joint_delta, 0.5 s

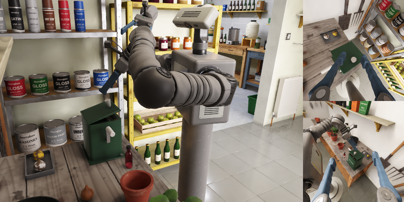R joints 70 62 10 135 -87 107 -28, 270 -203 1366, 42 80 -43, 90 -32 28, 124. L joints 103 41 -70 136 -128 100 45, 426 41 1183, 52 -38 -77, -44 -89 15, 52. Camera 450 990 1452, -20 -92 -33, -98 21 2

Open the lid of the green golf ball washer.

R498499502500500500500500 L468432414490426522598500
